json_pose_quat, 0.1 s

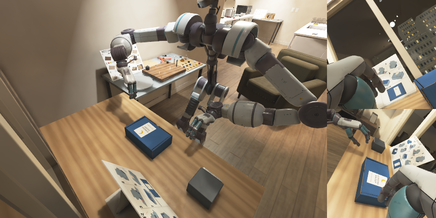R 564 -204 210, 1 0 -100, 32 95 0, 40, tips 21 28 153, 30 88 155, 6 88 154. L 485 233 107, 76 2 -65, -65 -9 -75, 40, tips 22 -28 153, 30 -89 154, 6 -88 154. Base. Camera 1031 522 751, -57 -54 -62, -70 71 4
{"right": {"position": [0.564, -0.204, 0.210], "rotation": [0.003, 0.164, 0.986, 0.001], "gripper": 0.040, "thumb": [0.021, 0.028, 0.153], "index": [0.030, 0.088, 0.155], "middle": [0.006, 0.088, 0.154]}, "left": {"position": [0.485, 0.233, 0.107], "rotation": [0.287, -0.675, 0.610, -0.301], "gripper": 0.040, "thumb": [0.022, -0.028, 0.153], "index": [0.030, -0.089, 0.154], "middle": [0.006, -0.088, 0.154]}, "base": [0.000, 0.000, 0.000]}

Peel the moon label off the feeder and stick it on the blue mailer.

{"right": {"position": [0.565, -0.203, 0.210], "rotation": [0.002, 0.164, 0.987, -0.003], "thumb": [0.022, 0.027, 0.153], "middle": [0.006, 0.089, 0.154]}, "left": {"position": [0.485, 0.233, 0.106], "thumb": [0.022, -0.028, 0.154], "middle": [0.006, -0.089, 0.154]}}
